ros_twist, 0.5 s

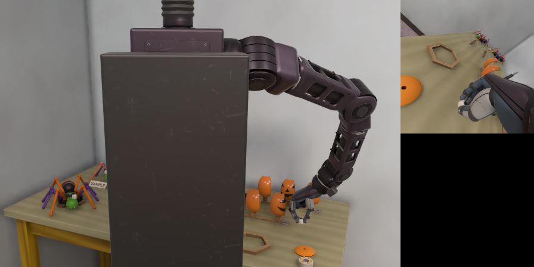R 355 -373 50, 0 0 -100, 42 91 0, 9, tips 13 27 105, 20 48 105, 5 48 105, -9 35 49, -18 34 44. Base. Camera -785 -23 611, 97 -3 -24, -3 -100 0

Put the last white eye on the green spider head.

twist: {linear: {x: 0.000, y: 0.001, z: 0.179}, angular: {x: 0.00, y: 0.00, z: 0.00}}
gripper: {position: 0.000}
thumb: {thumb_x: 0.000, thumb_y: 0.000, thumb_z: 0.000}
index: {index_x: 0.000, index_y: 0.000, index_z: 0.000}
middle: {middle_x: 0.000, middle_y: 0.000, middle_z: 0.000}
ring: {ring_x: 0.000, ring_y: 0.000, ring_z: 0.000}
little: {little_x: 0.000, little_y: 0.000, little_z: 0.000}
cmd_vel: {linear: {x: 0.000, y: 0.000}, angular: {z: 0.000}}
